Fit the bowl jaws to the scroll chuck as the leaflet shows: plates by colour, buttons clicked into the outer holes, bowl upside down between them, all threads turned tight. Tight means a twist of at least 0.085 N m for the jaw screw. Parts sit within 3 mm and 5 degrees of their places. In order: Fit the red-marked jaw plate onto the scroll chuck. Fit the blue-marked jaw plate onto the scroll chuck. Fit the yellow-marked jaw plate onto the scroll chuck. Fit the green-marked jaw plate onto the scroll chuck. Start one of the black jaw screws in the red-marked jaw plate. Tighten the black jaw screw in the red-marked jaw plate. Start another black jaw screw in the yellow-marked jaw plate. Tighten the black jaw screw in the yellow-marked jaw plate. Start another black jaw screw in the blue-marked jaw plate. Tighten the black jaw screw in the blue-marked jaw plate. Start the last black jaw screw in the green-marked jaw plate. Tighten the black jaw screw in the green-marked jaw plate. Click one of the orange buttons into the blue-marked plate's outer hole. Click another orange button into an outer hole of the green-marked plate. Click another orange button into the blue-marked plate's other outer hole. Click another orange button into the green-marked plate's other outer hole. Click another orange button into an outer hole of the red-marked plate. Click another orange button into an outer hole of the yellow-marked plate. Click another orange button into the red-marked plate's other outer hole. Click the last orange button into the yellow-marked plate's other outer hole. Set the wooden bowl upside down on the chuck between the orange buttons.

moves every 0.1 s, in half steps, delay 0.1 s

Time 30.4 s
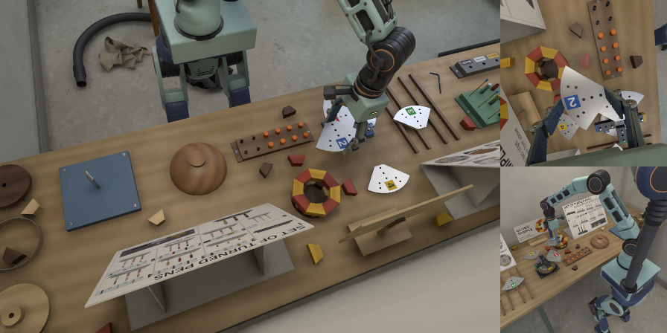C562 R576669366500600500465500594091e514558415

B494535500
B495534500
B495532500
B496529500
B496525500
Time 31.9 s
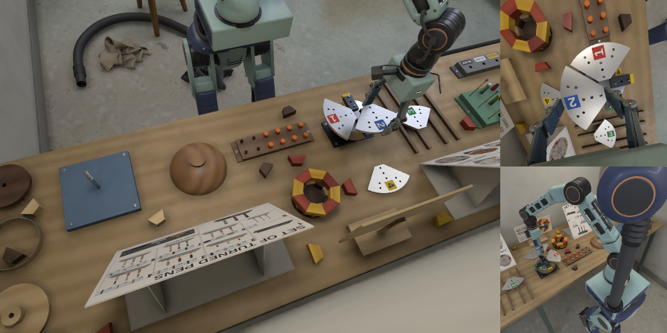C562 R604669382500600500465500594091e544558431

R498516501
R498532501
R500534500500498500500
R500524500
R499512503
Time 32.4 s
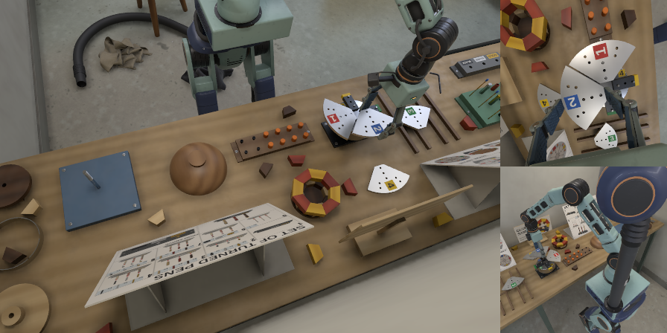C562 R604675382500600500464500593091e545559430

hold
R500498500
hold
hold
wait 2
R503512497500502500500
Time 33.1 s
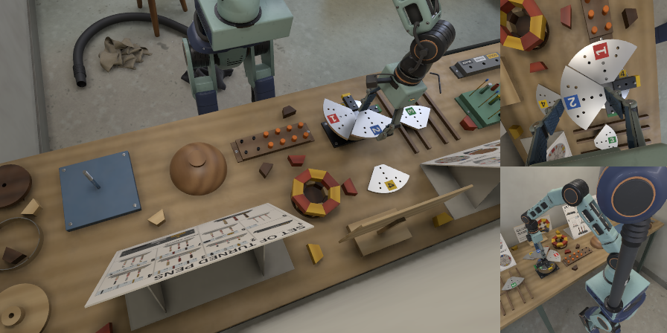C562 R603676382500600500464500593091e545560430

R505526496499502498500
R505526496
R500518500
R500512500
R500512500
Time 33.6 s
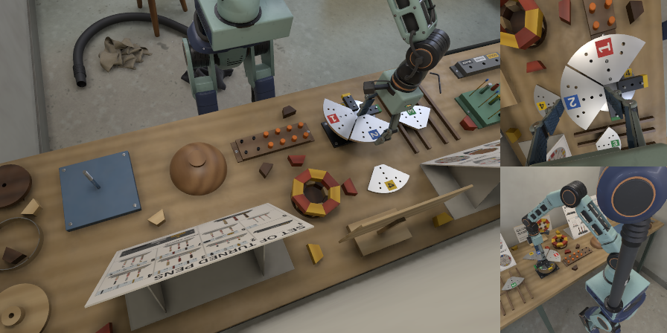C562 R604681381501600500465501594091e547562428

R500508500
hold
hold
R500502500500500500513
R500500500
hold
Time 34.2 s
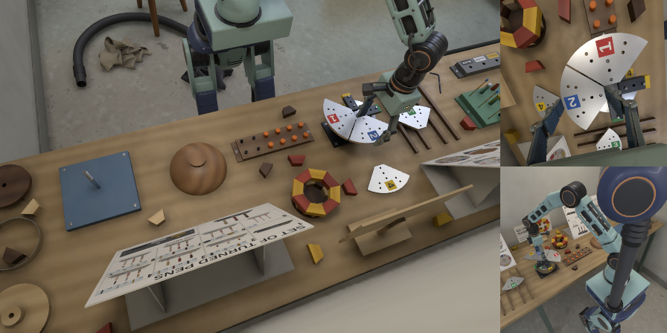C562 R604682381501600500465501594093e548563427

hold
hold
hold
hold
R500476500
R504456494
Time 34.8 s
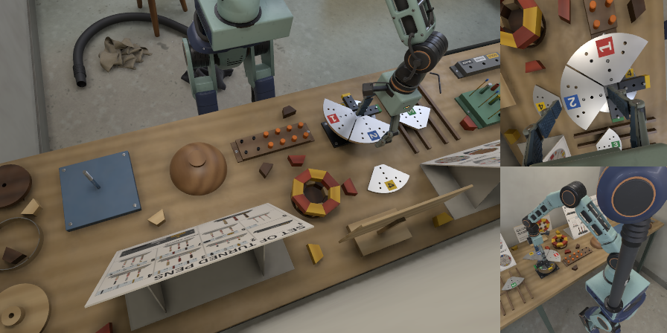C562 R604682381501600500465500594104e548563427

R519452469501500502500
R537466442501502502496
R549484423
R553496419
R553504417
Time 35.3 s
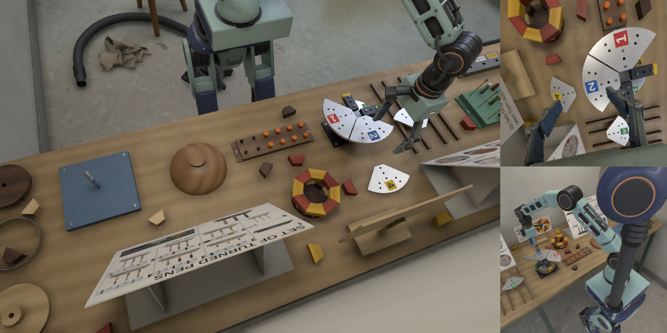C562 R612672369500600500466500594100e550568424

R552512420
R539542441
R525570463
R512582483
R504576494
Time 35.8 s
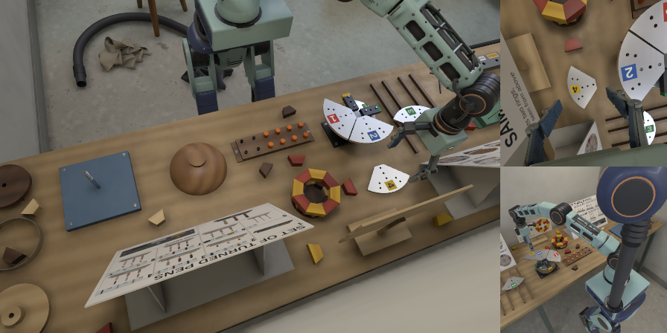C562 R623683353500600501466499594100e561592412

R500558500
R500538500
R500518500
R500506500
hold
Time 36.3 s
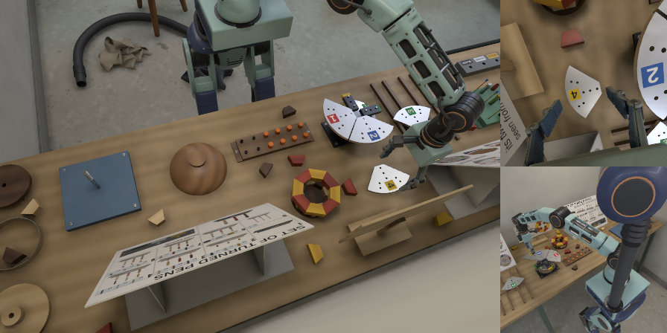C562 R623694353500600500466500594100e562598411

hold
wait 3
R500516500
R500534500501498502500
R500544500
R502540499
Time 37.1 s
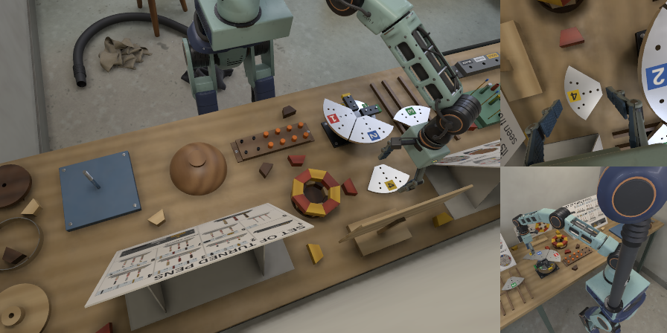C562 R623698353500600500465500594100e563600410

R501532502
R501526502
hold
R500504500
hold
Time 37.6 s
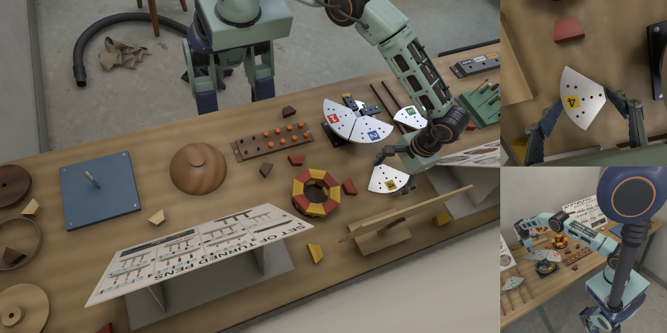C562 R623706353499600500465499594100e564604409

R500500500500500500475
hold
hold
hold
hold
